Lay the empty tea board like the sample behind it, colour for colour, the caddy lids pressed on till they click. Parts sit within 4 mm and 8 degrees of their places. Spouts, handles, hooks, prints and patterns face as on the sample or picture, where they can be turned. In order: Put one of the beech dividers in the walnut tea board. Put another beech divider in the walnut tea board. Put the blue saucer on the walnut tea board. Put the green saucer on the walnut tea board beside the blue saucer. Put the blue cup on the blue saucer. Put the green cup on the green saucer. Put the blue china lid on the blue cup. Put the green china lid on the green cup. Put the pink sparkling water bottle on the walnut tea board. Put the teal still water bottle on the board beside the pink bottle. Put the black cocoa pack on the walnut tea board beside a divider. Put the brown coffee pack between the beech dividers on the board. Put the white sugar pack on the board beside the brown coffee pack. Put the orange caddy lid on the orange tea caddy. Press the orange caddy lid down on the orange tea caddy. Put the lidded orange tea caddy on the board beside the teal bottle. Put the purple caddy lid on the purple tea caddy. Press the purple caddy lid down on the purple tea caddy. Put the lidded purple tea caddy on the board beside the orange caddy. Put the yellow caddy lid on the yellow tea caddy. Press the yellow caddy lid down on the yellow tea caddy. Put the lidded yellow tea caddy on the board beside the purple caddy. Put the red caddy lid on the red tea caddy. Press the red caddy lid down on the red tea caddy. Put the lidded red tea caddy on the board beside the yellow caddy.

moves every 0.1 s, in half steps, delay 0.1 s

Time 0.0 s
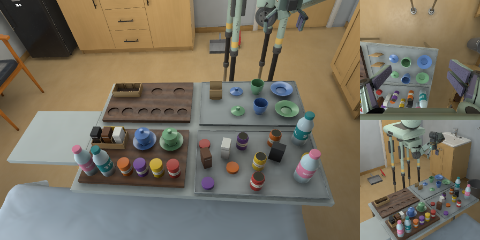C549 R588632473500600500600500499120e660607514

hold
B501498499
B503492495
B506484490
B509476485
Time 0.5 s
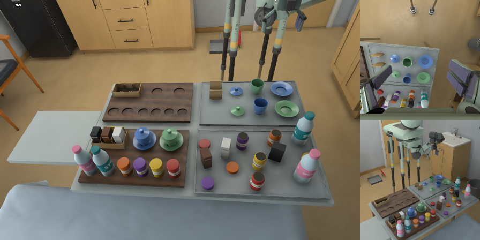C549 R583632472500600500600500498120e656607512

B512469481
B514464478
B515462476
B515460475
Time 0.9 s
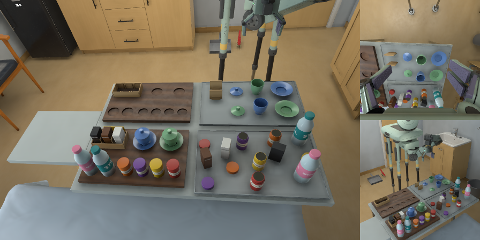C549 R560632468500600500600500492120e635607503

B515460475
B514463477
B513466479
B511472482
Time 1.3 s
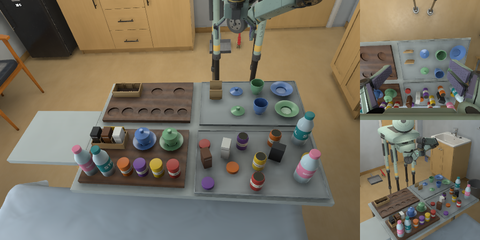C549 R534632465500600500599500485120e611607495

B508479487
B505487492
B502494497
hold
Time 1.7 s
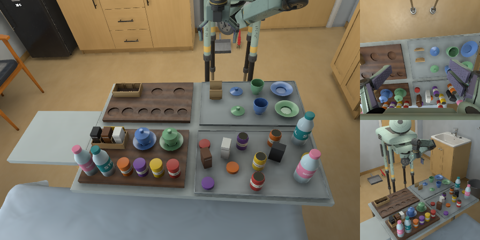C549 R523632465500600500598500482120e601607493

hold
hold
hold
R499498498500496500500
R500498497500490500460
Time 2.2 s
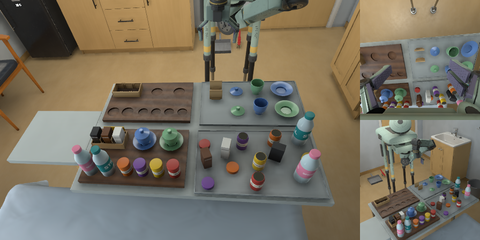C549 R523632465500600500598500482120e601607493

R500506493500482500460
R498516491500474500460
R499524488500468500460e503506498
R498528487500464500460e503518488
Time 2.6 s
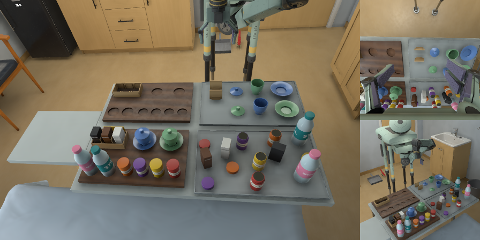C549 R523634463500600500600500498104e601606494

R498532487500464500460e504514492
R498532487500464500460e506504501
R500530487500462500460e505508496
R499530486500462500460e505520486
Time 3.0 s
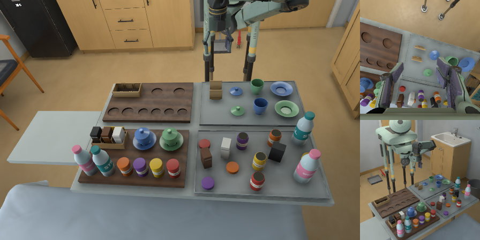C549 R523640461500600500597500524068e602609492

R498532487500462500460e503518488
R498532487500462500466e502518489
R498530487500464500500e502522486
R498530487500464500500e503516490
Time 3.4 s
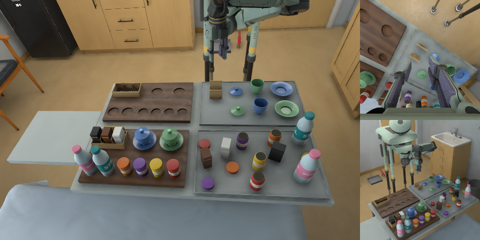C549 R522647458500600501587500550032e602613489

R498532487498462501500
R499530488498462501500
R499530488500464500500e501510494
R498532487500462500500e500524483
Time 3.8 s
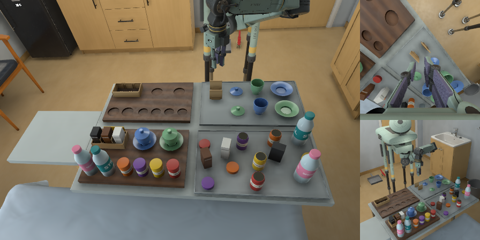C549 R522653455500600500570500572020e603614489

R496532485500462500500e499518486
R499530486500462500500e499506496
R499530488500464500500e501514492
R498530487500464500500e501526484
